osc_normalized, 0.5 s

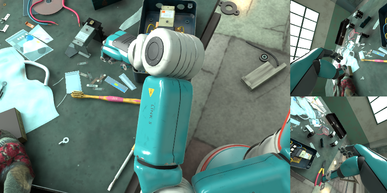R 376 -152 353, 0 0 -100, 100 0 0, 63, tips 10 -8 81, 14 69 82, 3 70 83, -8 70 80, -19 69 68. L 382 137 256, 26 15 -95, -92 34 -20, 13, tips 10 -22 80, 15 -45 82, 4 -45 82, -6 -26 43, -14 -26 39. Camera 183 343 719, 25 -33 -91, -87 -49 -6

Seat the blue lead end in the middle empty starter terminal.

[0.000, 0.000, 0.000, 0.000, 0.000, 0.000, -1.00, 0.000, 0.000, 0.000, 0.000, 0.000, 0.000, 0.000, 0.000, 0.000, 0.000, 0.000, 0.000, 0.000, 0.000, 0.000, -0.017, -0.196, -0.443, 0.236, -0.296, -0.408, 0.45, -0.004, -0.006, 0.002, -0.003, 0.002, -0.004, 0.000, 0.002, 0.000, 0.000, 0.000, 0.008, -0.001, -0.005, 0.003]
